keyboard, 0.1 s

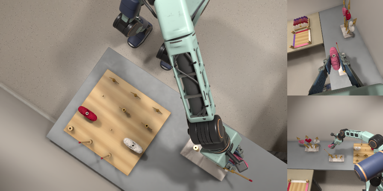R 274 1060 -68, 45 84 -30, -56 0 -83, 28. Base. Camera 2158, 0 99 12, 100 0 0

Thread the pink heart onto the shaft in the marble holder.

> d4 r2 s1 x6
